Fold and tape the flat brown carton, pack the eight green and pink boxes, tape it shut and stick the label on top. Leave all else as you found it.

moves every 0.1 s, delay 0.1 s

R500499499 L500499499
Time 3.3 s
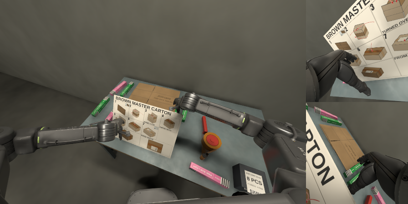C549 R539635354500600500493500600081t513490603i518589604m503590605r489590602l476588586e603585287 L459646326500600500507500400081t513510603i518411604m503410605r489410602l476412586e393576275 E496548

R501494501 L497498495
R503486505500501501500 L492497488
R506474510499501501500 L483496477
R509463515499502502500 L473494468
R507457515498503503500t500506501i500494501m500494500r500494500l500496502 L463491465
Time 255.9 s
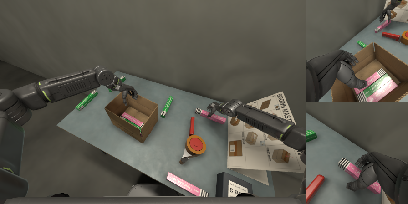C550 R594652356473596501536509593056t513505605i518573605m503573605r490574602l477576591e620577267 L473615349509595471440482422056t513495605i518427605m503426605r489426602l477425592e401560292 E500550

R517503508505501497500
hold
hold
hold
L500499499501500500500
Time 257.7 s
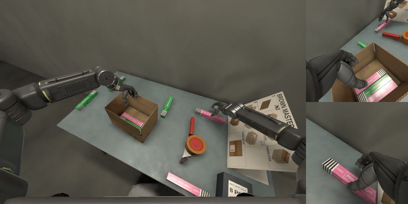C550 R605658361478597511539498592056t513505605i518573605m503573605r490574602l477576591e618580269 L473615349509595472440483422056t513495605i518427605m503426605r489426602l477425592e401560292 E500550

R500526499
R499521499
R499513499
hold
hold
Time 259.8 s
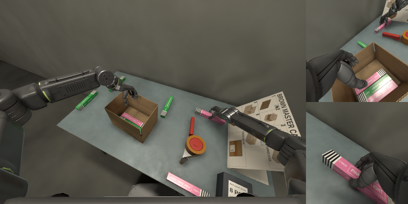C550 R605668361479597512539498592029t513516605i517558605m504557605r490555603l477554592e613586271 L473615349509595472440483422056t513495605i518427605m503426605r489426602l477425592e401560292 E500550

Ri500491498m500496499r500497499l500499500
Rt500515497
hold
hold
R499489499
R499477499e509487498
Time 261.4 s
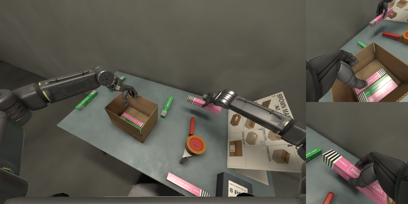C550 R581634361479597512539498592028t513517605i517558605m503557605r489555603l477554592e619575270 L473616349509595472440483422056t513495605i518427605m503426605r489426602l477425592e401560292 E500550

hold
hold
hold
B500502498
B499507493
B499514485
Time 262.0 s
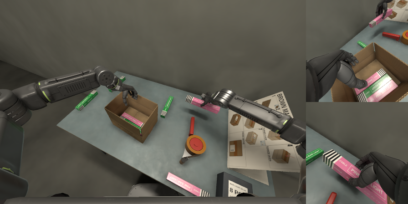C550 R580634361478597512539498592028t513517605i517558605m503557605r489555603l477554592e619575271 L473615349509595472440483422056t513495605i518427605m503426605r489426602l477425592e401560292 E500550

Rt498515496 B498522476
R497498498 B498530468
B497537461
B497543454
B497549447
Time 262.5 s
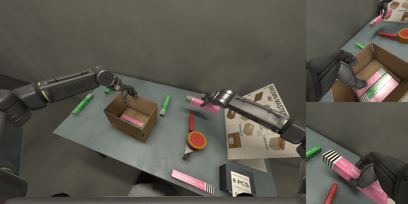C550 R579634361478597512539498592028t513517604i517558605m503557605r489555603l477554592e618575271 L473615349509595472440483422056t513495605i518427605m503426605r489426602l477425592e400560292 E500550

B497554441
B497559437
B498563433
B498566429
B498568426
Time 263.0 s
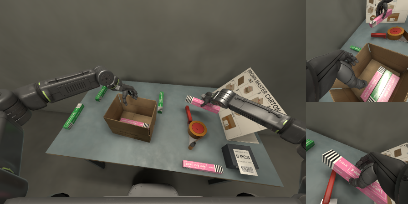C550 R579634361478597512539498592028t513517604i517558605m503557605r489555603l477554592e618575271 L473615350509595472440483422056t513495605i518427605m503426605r489426602l477425592e400560292 E500550

B497570424
B497571424
B497571424
B498570425
B498568427
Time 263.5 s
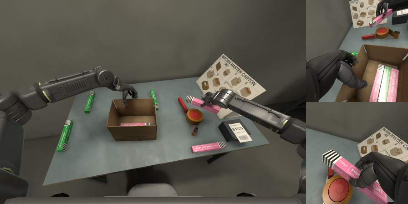C550 R580634362478597512539498592028t513517604i517558605m503557605r489555603l477554592e619575271 L473615350509595472440483422056t513495605i518427605m503426605r489426602l477425592e401560293 E500550

B498565430
B497561434
B497557438
B497552444
B497547450
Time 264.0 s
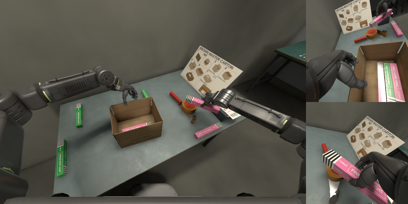C550 R580634361479597512539498592028t513517604i517558605m503557605r489555603l477554592e619575271 L473615350510595472440483422056t513495605i518427605m503426605r489426602l477425592e402560292 E500550

B497541456
B498534463
B498527471
B499520478
B499512486
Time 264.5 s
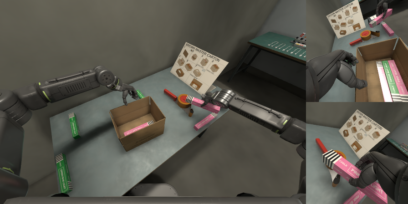C550 R580634361479597512539498592028t513517604i517558605m503557605r489555603l477554592e620575271 L473615350510595472440483422056t513495605i518427605m503426605r489426602l477425592e402560292 E500550

hold
hold
hold
hold
hold
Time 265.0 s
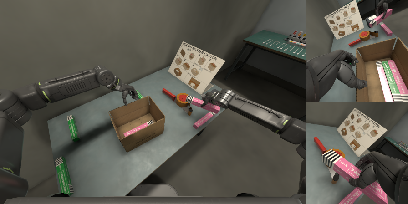C550 R580634361478597512539498592028t513517604i517558605m503557605r489555603l477554592e619575271 L473615349509595472440483422056t513495605i518427605m503426605r489426602l477425592e401560292 E500550

hold
R491493497500498500500t499515497r501496498l499499500 L497489499
R483486496500495500500 L495477499
R470477493500491500500 L487463499
R460470491499488500500r500498499 L476455498
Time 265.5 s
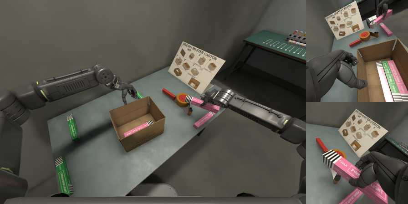C550 R577632361478597511537498593028t513516604i517558605m503557605r490555602l476553592e619574271 L472612349509595472440483422056t513495605i518427605m503426605r489426602l477425592e400559292 E500550

R453465489499486500500 L464454498
R449463489499485500500 L456461498
R446466489499484500500 L458472498
R443470489499483500500e486495522 L467482499
R441476488499483500500e482497525 L480491499
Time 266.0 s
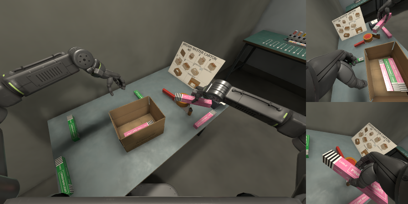C550 R558618357477597505517499598028t512516604i517557605m503557605r490555602l475553592e617572276 L458595349510596472440483422056t513495605i518427605m503426605r489426602l477425592e393553285 E500550

R440483487499483501500e479499526
R439490487499483501500r500499500l501499500 L498499499
R438494487499483501500
R437497486499483500500
R437498486499483500500
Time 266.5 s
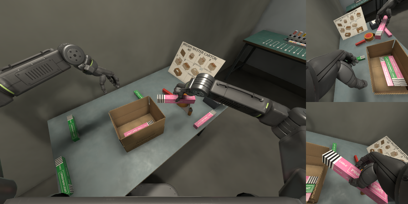C550 R531611351476597498491500600028t512516604i517557605m503557605r490555602l476554592e607573287 L453593349510595472440483422056t513495605i518427605m503426605r489426602l477425592e391552283 E500550

R437498486499483500500
R437498487499484501500e461503525
R437498487500484501500
R437499487500484501500
R439499487500484500500
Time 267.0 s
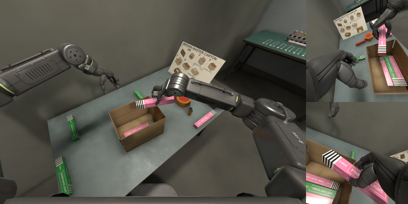C550 R503611346478597490467502594028t512516604i517557605m503557605r490556602l476554592e591575298 L453593349509595472440483422056t513495605i518427605m503426605r489426602l477425592e392552283 E500550

R443498487499485500500
R454498489499488500500
R467498492500491501500
R482499495
R493499497
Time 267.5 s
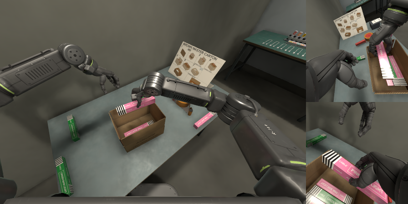C550 R480610341481597485448503585028t512516604i517557605m503557605r490556602l476554592e573576305 L453593349510595472440483422056t513495605i518427605m503426605r489426602l477425592e392552283 E500550

hold
hold
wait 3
R502499499
R503499499 L502499498
hold
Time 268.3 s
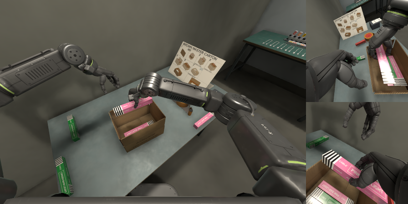C550 R478610340480597485446502584028t512516604i517557605m503557605r490556602l476554592e572576305 L453593349510595472440483422056t513495605i518427605m503426605r489426602l477425592e392552283 E500550

L502499499
R502499498
hold
hold
R500497496500498500500t500515497r500498499l502498499
R499496494e499495502
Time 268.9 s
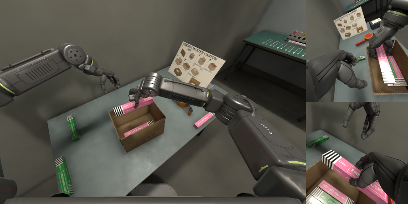C550 R478610340480597485446502584028t512516604i517557605m503557605r490556602l476554592e572576305 L454593349510595472440483422056t513495605i518427605m503426605r489426602l477425592e392552283 E500550

R497503494500497500500
R497514495l500499500
R497531498499498500500
R497545502
R498556504499500499500
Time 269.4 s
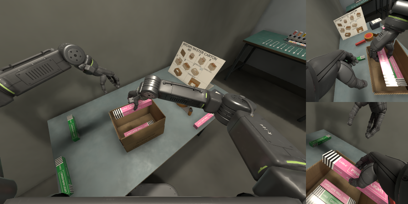C550 R477615339481597484444503582028t513516604i517557605m503557605r489555602l477553592e571577305 L454593349510595472440483422056t513495605i518427605m503426605r489426602l477425592e392552283 E500550

R498561504499500499500
R499563503e487524490
R500562501
R500555500
R501548499
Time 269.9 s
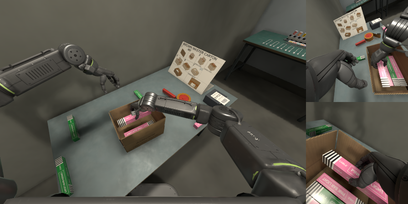C550 R476641341482597482443505582028t513516604i517557605m503557605r489555602l477553592e567588300 L454593349510595472440483422056t513495605i518427605m503426605r489426602l477425592e392552283 E500550

R501539499
R501533499
R501527499
R501523499t500511498i500495499m500498499r500499500l500499500
R501514499t500504500i500498500m500499500r500499500
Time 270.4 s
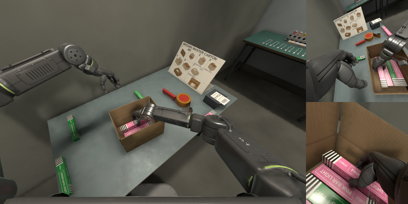C550 R476659341482597482443505582028t513516604i517557605m503557605r489555602l477553592e562596296 L454593349510595472440483422056t513495605i518427605m503426605r489426602l477425592e392552283 E500550

Rt500499500i500501500m500501500r500501500l500501500
R501503498t500499500i500501500m500501500l500502500
Rt500498500i500502500m500502500r500502500l500503500
Rt499497500i500502500m500502500r500503500l500503500
Rt499494500i500506500m500507500r500507500l500507500
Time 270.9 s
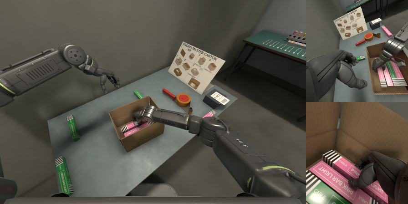C550 R476662341482597482443505582031t513515604i517560606m503559605r489557602l476555592e560597296 L454593349510595472440483422056t513495605i518427605m503426605r489426602l477425592e392552283 E500550

Rt499493500m500507500r500508500l500511500
Rr500507500l501510500
Rt499493501
hold
Rl500501500
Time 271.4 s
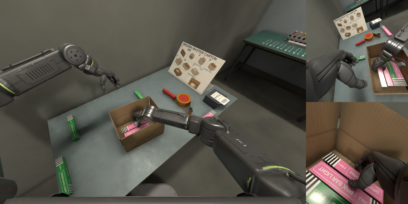C550 R476662341482597482443505582042t513511604i517566606m503566605r489566602l477568592e560597295 L454593349510595472440483422056t513495605i518427605m503426605r489426602l477425592e392552283 E500550

Rt498496500
Rt498497500
hold
Rt498498500
R502501498t498494500i501504500m500504500r500504500l500504500
R502494498t498490500i501508500m500507500r500507500l500506500
R501484498t498489499e507493504
R501469497t499494499m500505500r500504500e511488508
R503459496t501502500m500504500l500502500e514484510
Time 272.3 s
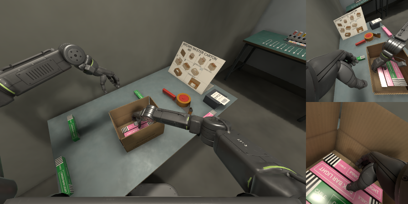C550 R476660341482597482443505582058t512501605i518573606m503571606r489572602l477574592e562596296 L454593349510595472440483422056t513495605i518427605m503426605r489426602l477425592e392552283 E500550

R504450493t501505500e517481510 L501499498
R505444491m500501500
R505440491m500499500
R505439492500500501500
R504440493501500501500
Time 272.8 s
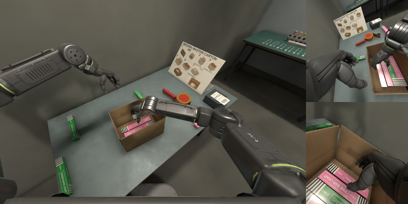C550 R477639338482597483444504582057t512505604i518574606m503575606r489574602l477575592e569588300 L454593349510595472440483422056t513495605i518427605m503426605r489426602l477425592e392552283 E500550

R504445494e509475510
R503455495
R502467496
R501481497500499500500
hold
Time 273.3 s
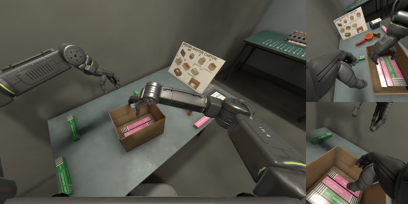C550 R478618337481597484444503583056t512505604i518574606m503574606r489574602l477575592e573579303 L454593349510595472440483422056t513495605i518427605m503426605r489426602l477425592e392552283 E500550

R502497499
hold
hold
B500500501
B497501506
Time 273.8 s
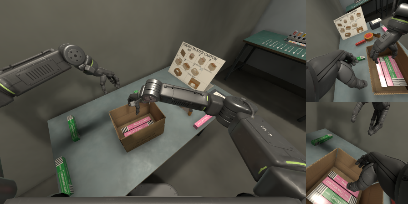C550 R478615336481597484443503582056t512505604i518574606m503574606r489574602l477575592e573578304 L454593349510595472440483422056t513495605i518427605m503426605r489426602l477425592e392552283 E500550

B493503513
B492503514
hold
hold
hold
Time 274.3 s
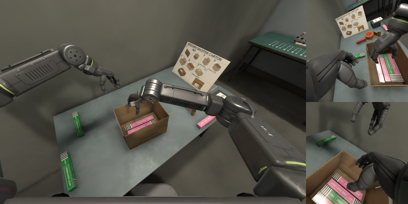C550 R479615337481597484443503582056t512505604i518574606m503574606r489574602l477575592e574578305 L454593349510596472440483422056t513495605i518427605m503426605r489426602l477425592e392552284 E500550

hold
hold
hold
hold
hold
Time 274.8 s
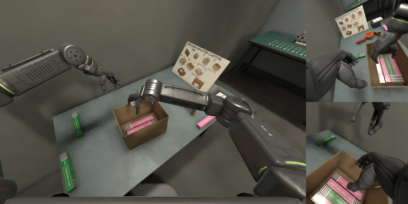C550 R478616336481597484443503582056t512505604i518574606m503574606r489574602l477575592e573578304 L454593349510595472440483422056t513495605i518427605m503426605r489426602l477425592e392552283 E500550

R501500500
hold
hold
hold
R511499500
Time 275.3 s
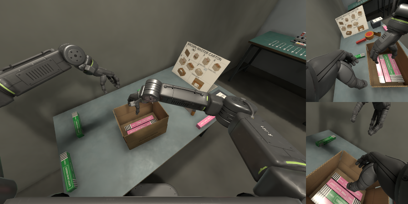C550 R478616336481597484443503582056t512505604i518574606m503574606r489574602l477575592e573578304 L454593349510595472440483422056t513495605i518427605m503426605r489426602l477425592e392552283 E500550

R523499502501500499500
R540500504502500498500
R553500505502499498500
R561500506502499498500
R565499507502499498500
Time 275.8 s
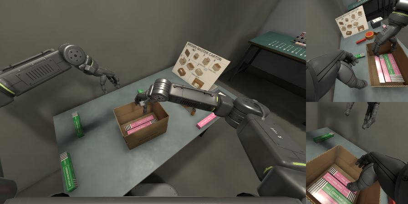C550 R490616338483597485443502582056t512505604i518574606m503574606r489574602l477575592e583578301 L454593349510595472440483422056t513495605i518427605m503426605r489426602l477425592e392552283 E500550

R566499507502499497500e547487477
R566499508502499497500e545485475
R566499508503499497500e541485474
R566500507503499497500
R566500507502499497500
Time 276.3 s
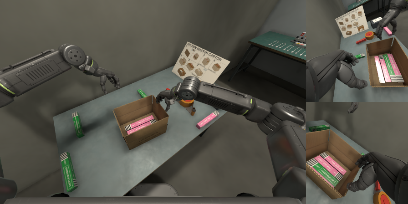C550 R518616342487598489442501581056t512505604i518574606m503574606r489574602l477575592e604573290 L454593349510595472440483422056t513495605i518427605m503426605r489426602l477425592e392552283 E500550

R566500507502499497500
R566500508502499497500
R565501507503499497500
R564506507503499496500
R563512507
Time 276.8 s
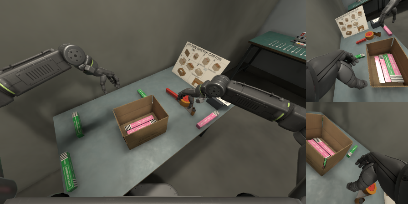C550 R547616346491599492440501580056t512505604i518574606m503574606r489574602l477575592e618568277 L453593349510595472440483422056t513495605i518427605m503426605r489426602l477425592e391552283 E500550

R560522507502499497500
R557530506502499497500e508500486
R552538505503499497500
R549543505503500497500
R547546505502500497500
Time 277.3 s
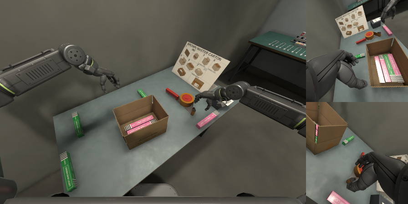C550 R573626349495600496439500579056t512505604i518574606m503574606r489574602l477575592e623567268 L453593349509595472440483422056t513495605i518427605m503426605r489426602l477425592e391552283 E500550

R545546505502499497500
R544545505502499497500
R542543504503499497500
R534535503
R525526502502500498500
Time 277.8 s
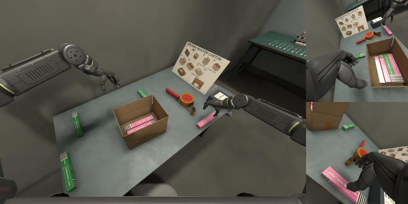C550 R594646352498600499438500579056t512505604i518574606m503574606r489574602l477575592e621574268 L453593349509595472440483422056t513495605i518427605m503426605r489426602l477425592e391552283 E500550

R514514500
R505506499
hold
hold
hold
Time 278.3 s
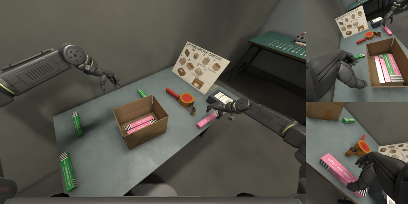C550 R600653353500600500438500579056t512505604i518574606m503574606r489574602l477575592e619578269 L453593349509595472440483422056t513495605i518427605m503426605r489426602l477425592e391552283 E500550

hold
R499499500
R498498500
hold
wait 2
R497508499
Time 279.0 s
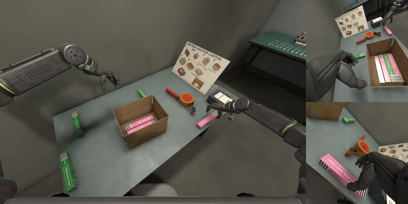C550 R600653353500600500438500579056t512505604i518574606m503574606r489574602l477575592e619578269 L453593349509595472440483422056t513495605i518427605m503426605r489426602l477425592e391552283 E500550

R495517500500499500500
R495526500
R497528500
R498526499
R499522498
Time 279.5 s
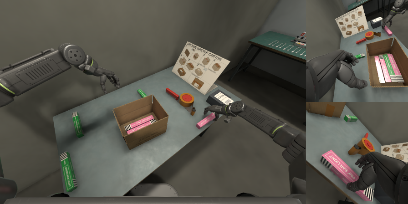C550 R599662353500600500437500578056t512505604i518574606m503574606r489574602l477575592e615583271 L453593349509595472440483422056t513495605i518427605m503426605r489426602l477425592e391552283 E500550

R500513499
R500506499
hold
Rt500504501i500499500m500497500r500497500l500498500
R499499499t500506501i500496500m500495500r500495500l500496500
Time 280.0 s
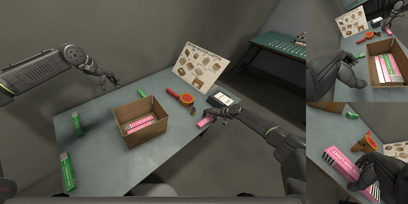C550 R599667353500600500437500578056t512505604i518574606m503574606r489574602l477574592e612587272 L453593349509595472440483422056t513495605i518427605m503426605r489426602l477425592e391552283 E500550

Rt500505500m500495500r500495500l500497500
Ri500496500m500495500r500495500l499500499
Rt500503500i500496500m500495500r500495500l499502498
Rt500504500i500496500m500495500r500495500
Rt500504500i500495500m500494500r500495500l499507498
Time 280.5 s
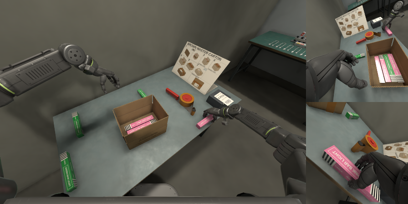C550 R599667353500600500437500578043t512511605i518568606m503566606r489566602l477569593e612587272 L453593349509595472440483422056t513495605i518427605m503426605r489426602l477425592e391552283 E500550

Rt500504500i500495500m500494500r500495500
Rt500504500i500494500m500494500r500495500l500504500
Rt500504500i500494500m500494500r500495500
Rt500505500i500494500m500497500r500495500
Rt500500499i500493500m500500499r500495500
